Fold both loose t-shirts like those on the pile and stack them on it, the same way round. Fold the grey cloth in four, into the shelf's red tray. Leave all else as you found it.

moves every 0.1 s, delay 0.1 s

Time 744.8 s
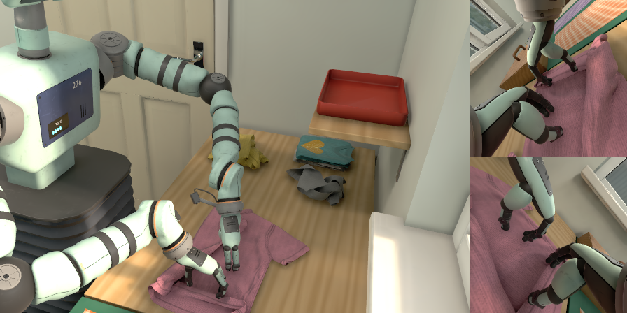C531 R488675398500600500595500470058t513504605i518574606m503574606e415619350 L500675418501600500478500598027t512481604i518441605m503441605e488602508

R500502500
L499500501
hold
hold
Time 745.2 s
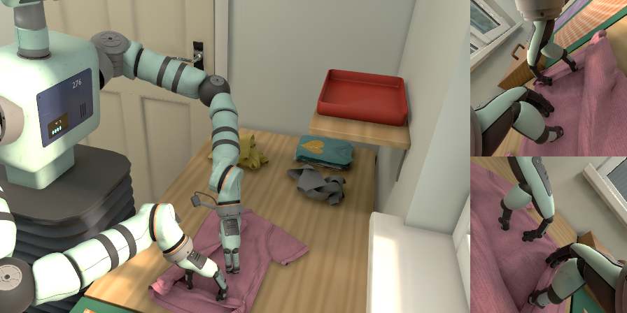C531 R488677398500600500595500470058t513504605i518574606m503574605e415620351 L500677418501600500478500598027t512481604i518441605m503441605e487603508

R498500498m500501500e500497498
R497500494e498495496 Lm500499501
R497499492 Lt501500501
R497499492m500501500
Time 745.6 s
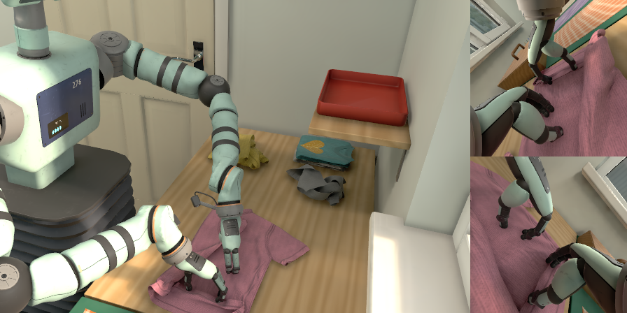C531 R487677397500600500595500470058t513504605i518574606m503575605e415619350 L500677418501600500478500598028t512481604i518441605m503441605e487603508

R497500493
R497500493
R497499492 Lt501500500
R497499492
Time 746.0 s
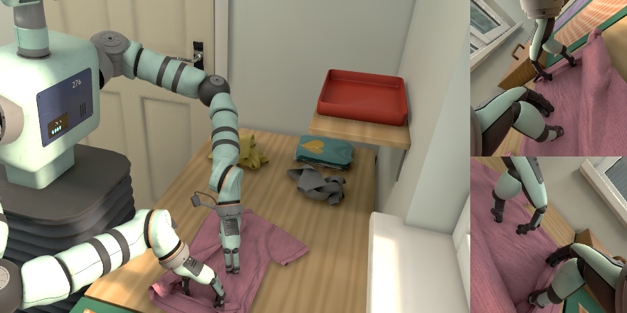C531 R486677393500600500595500470058t513504605i518574606m504575605e412618348 L500677418501600500479500598027t512481605i518440605m503441605e487603508

R497499492 Lm501499500
R497499492
R497500493t499500499m500499500
R497500493
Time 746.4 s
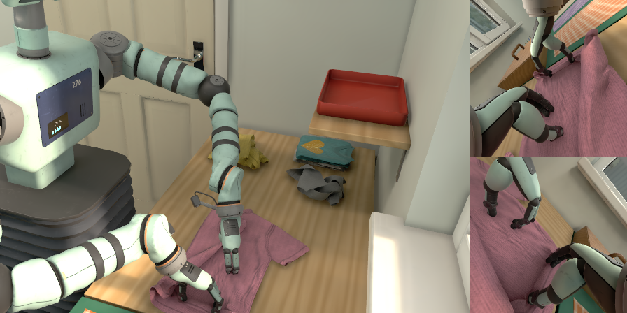C531 R485677390500600500595500470058t513504605i518574606m504575605e410617346 L500677418501600500479500598028t512481605i518440605m504440605e487603508

R496499492
R496499492m499499501 Lm499500500
R497500493 Lt501500499
R497499493t499500501
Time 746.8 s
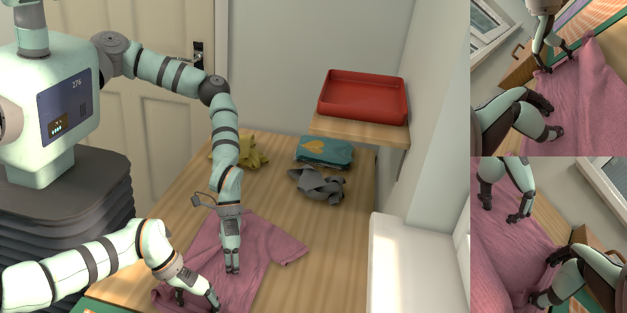C531 R484677387500600500595500470058t513504604i518574606m504575605e408616344 L500677418501600500479500598028t513481605i518440605m504440605e487603508

R497499492t500500501m499500500 Li500501500
R497498493 Lt501500500
R498492496i499500499m500501499
R499485498 Lt500498500i500502500m500501500
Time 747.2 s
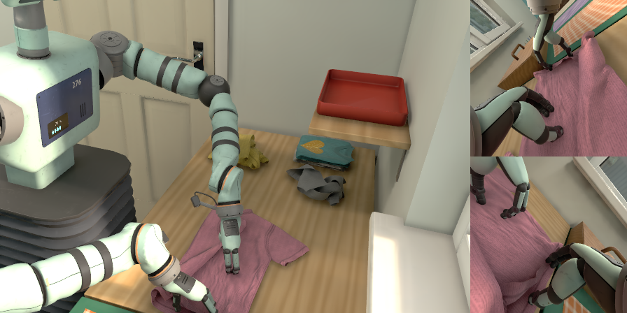C531 R483676383500600500595500470058t512504605i518574606m503574606e406614342 L500677418501600500479501598027t513481604i518441605m503441605e487603508

R499482500m501500500 Lt500494499i500504499m500502499
R500483500 Lt500493499i500505499m500503499
R500489501e503493498 Lt500495499
Re503496499 Lt500499500i500501500m500501500
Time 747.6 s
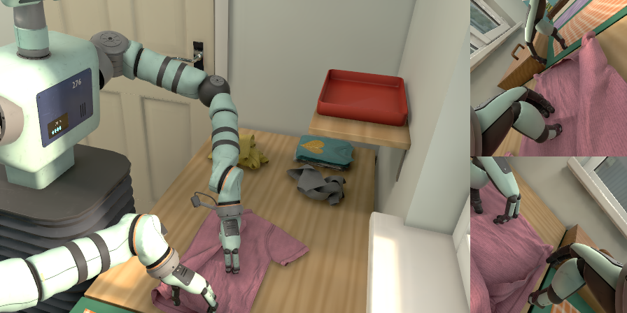C531 R483670382500600500595500470058t512504605i517574605m504575605e405611341 L500677418501600500478500598020t513476603i518444605m503443604e487603508

R499498501 Lm500500501
Lt500502501
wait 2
R495496509500498500500t500504500i501496501m500496500
R490494516500496500500t500503500m500499500
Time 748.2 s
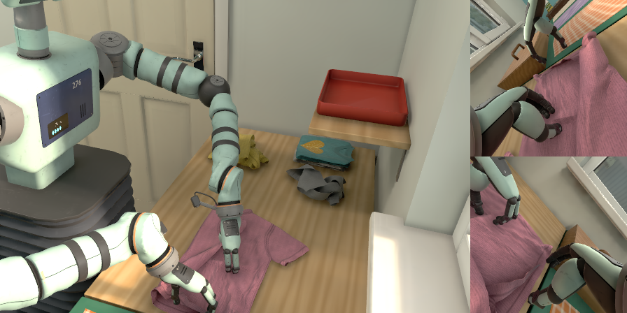C531 R482670383500600500595500470058t512504605i517574605m504574605e406610340 L500677418501600500478500598020t513476604i518445605m503444605e487603508

R487493519500494500500t500501500m500498500
R487493519500494500500t500505500i500493500m500495500 Lt500502500
R488493519500495500500t500510500i500496500m500491500
R488493519500494500500t500511500i500494500m500493500
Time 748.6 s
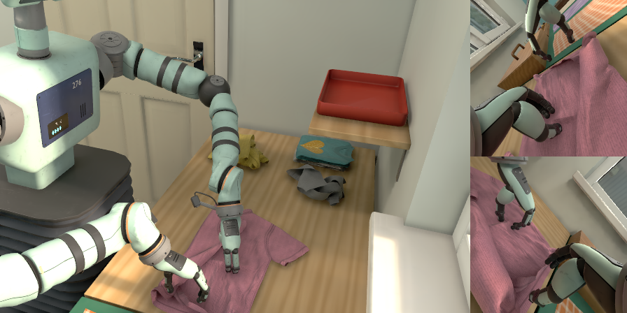C531 R477667390500600500597500478051t513507605i518570606m504571605e405610340 L500677418501600500478500598020t513476604i518445605m503444605e487603508

R488493519500494500500t500511500i500495500m500494500 Li500499501
R488495519500495500500t500503500i500494500m500495500
R489501520500497500500t500504500i500494500m500495500
R490507520t500504500i500494500m500495500
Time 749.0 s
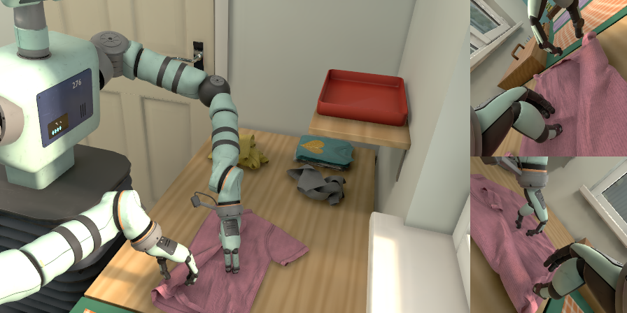C531 R472665398500600500599500486032t513518605i518563606m504563605e406611341 L500677418501600500478500598021t513477604i518445605m503444605e487603508

R490509520i500495500m500495500
R491509519t500504499i500496499m500498499
R494509511t501508498i500494498m500496499e503508505
R497509502t500502500i500498500m500499500
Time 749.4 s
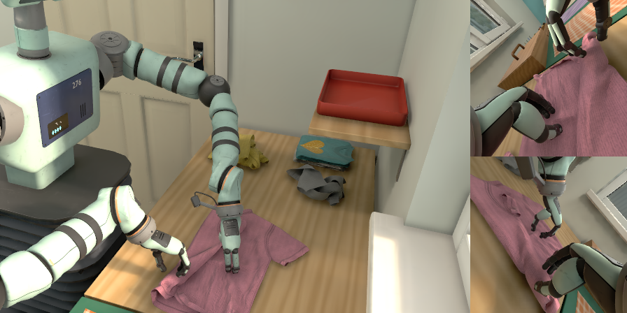C531 R468669407500600500599500487022t513522605i518556606m504557605e407618345 L500677418501600500478501598021t513478604i518445605m503444605e487603508

R499509498t500505499i500496500m500498500 L499500501
R499508498t500508498i499495499m500497499
R499507499t500497500i500502500m499500500
R499507498
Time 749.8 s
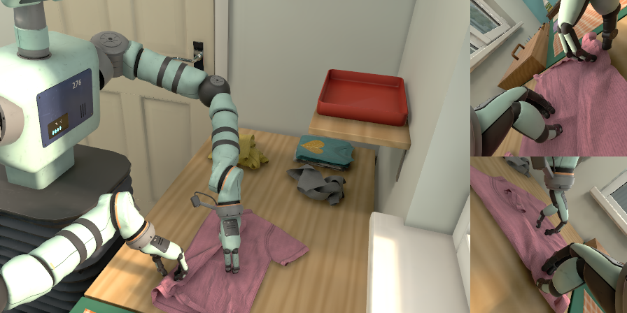C531 R467674406500600500599500487013t513528603i518551605m504555605e407619345 L500677418501600500478501598021t513478604i518445605m503444605e487603508

R498504495m500501501
R497501492
R497500491m500501501
R497499491
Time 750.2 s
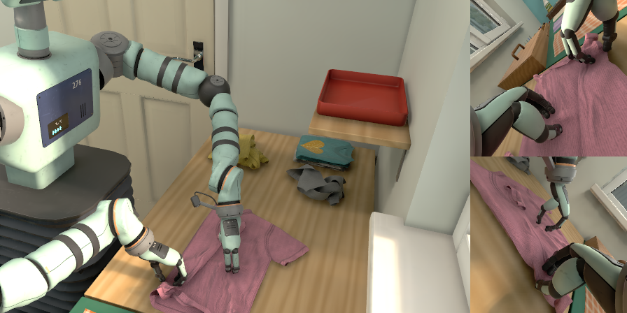C531 R467676404500600500599500487019t513523604i518555605m504555605e404619344 L500677418501600500478501598021t513478604i518445605m503444605e487603508

R497499491
R498500490i500501501
R498500490i500501500
R497500491i500501500
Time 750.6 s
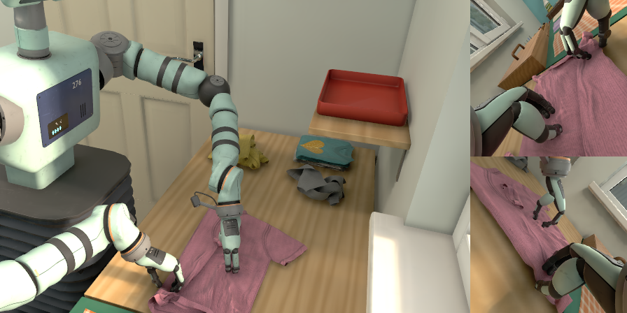C531 R466676400500600500599500487020t513523604i518555605m503555605e402617342 L500677418501600499478501598021t513478604i518445605m503444605e487603508

R497500490
R497500490
R497500490
R497500490
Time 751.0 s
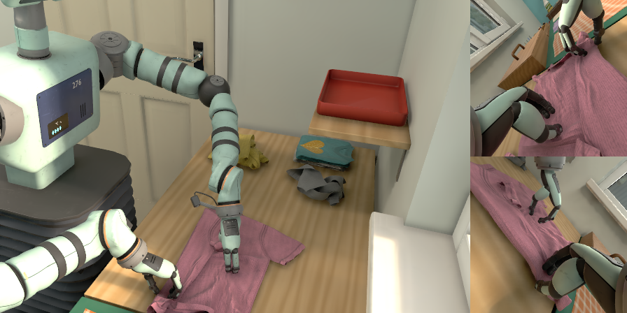C531 R465676396501600500599499487020t513523604i518556605m503556605e399614340 L500677418500600499478501598021t513478604i518444605m503444605e487603508

R497500490
R497500490
R497500490e497491496
R498499491
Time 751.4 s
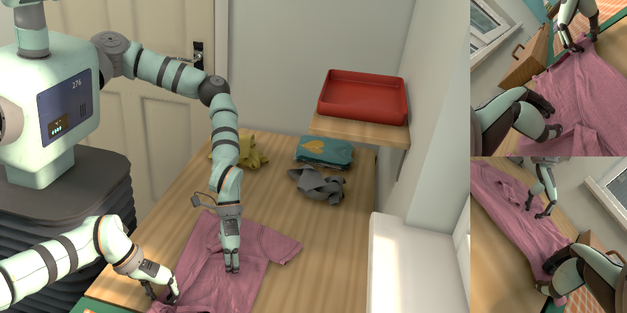C531 R464676391501600500599499487020t513523604i518556605m503556605e396612338 L500677418500600499478501598021t513478604i518444605m503444605e487603508

R500493493
R501486496
R502481499
R502482500
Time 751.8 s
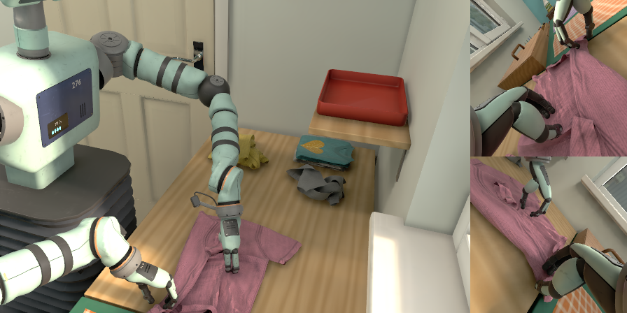C531 R464673388500600500599500487021t513523604i518556605m503556606e395608336 L500677418500600500478501598021t513478604i518444605m503444605e487603508

R501489500
hold
hold
R499498501
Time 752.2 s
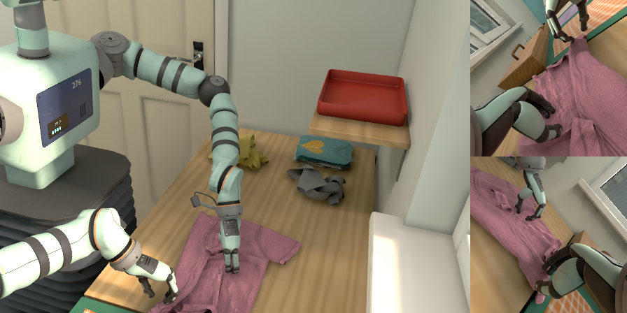C531 R464669388500600500599500487021t513523604i518556605m503556606e395605335 L500677418500600500478501598021t513478604i518444605m503444605e487603508

hold
R505495501t500499500i500501500m500501499 L500496503500499500500
R513489500 L502489505500496500500e503491502
R518485500t500497500i500503500m500502499 L504483505500495500500e504487504
R519485501i500502500m500502500 L504481505500495500500t499503501i500497500m500497500
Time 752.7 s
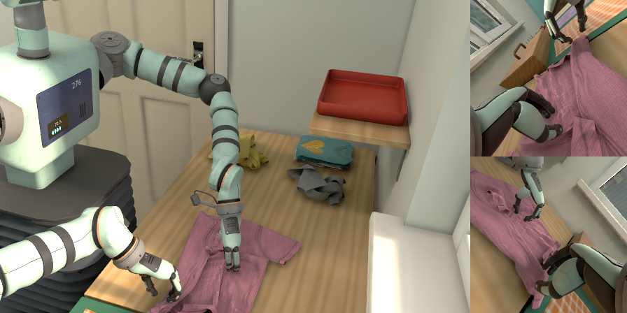C531 R467666388500600500599500487022t513522604i518557605m503557605e397604335 L501675419500600500476500597022t513478604i518444606m503443605e488601509

R519488501 L508484506500492500500
R519493500500501500500 L516489508500488500500
R519497499500502500500 L522493509500486500500
R519499499500502500500 L523494509500485500500
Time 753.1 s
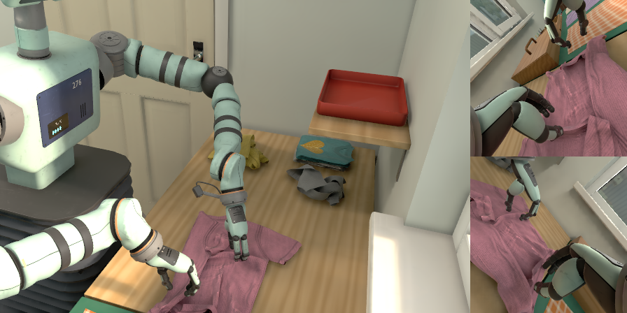C531 R476662387500600500599500486026t513520604i518558605m503558605e403602337 L505669421500600500463500593027t513481605i518441606m503441605e489598512

R518499500500502500500 L523494509500485500500
R518498500500502499500 L523494509500485500500
R518498500500502499500 L523493508500485500500
R518498499 L523493508500485499500t500499500
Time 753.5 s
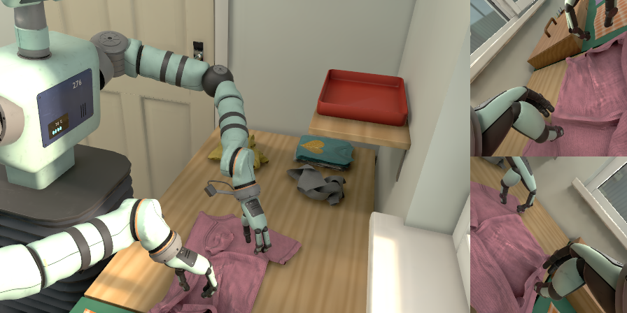C531 R485662387500600500599500483026t513520604i518558605m503558605e409604339 L516667425500600500443500582028t512481605i518441606m503440605e489597513

R518498499500502500500 L523494509500485499500m500501500
R518498500e515500507 L523494509500485500500
R518499500499502499500e515500508 L523494508500486500500
R518498499499502499500 L523494508500486499500
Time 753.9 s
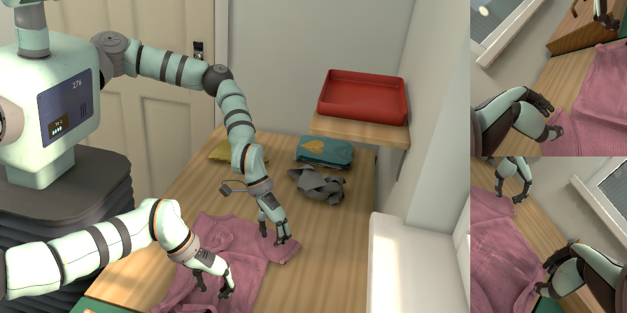C531 R493662386499600501598501480026t513520604i518558605m503558605e415604342 L527665429500600500425500567027t513480605i518441606m503441605e489597512

R513498499 L517494507500488499500
hold
hold
hold
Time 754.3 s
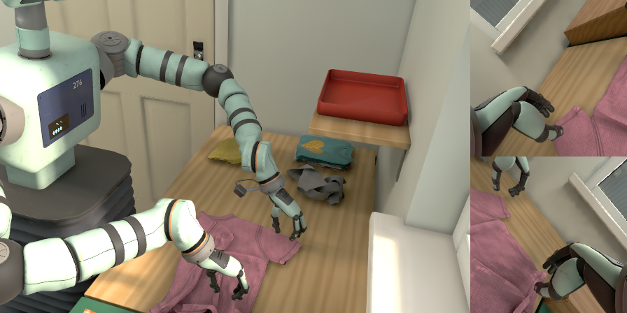C531 R499662386500600500598500479026t513520604i518558605m503558605e418605345 L535663431500600500416500554026t513480605i518441606m503441605e489596511

L499499501
R499498503 L499499501500501500500
R496497513500494500500 L497499504500505500500
R492496523499488500500 L494498508500510499500
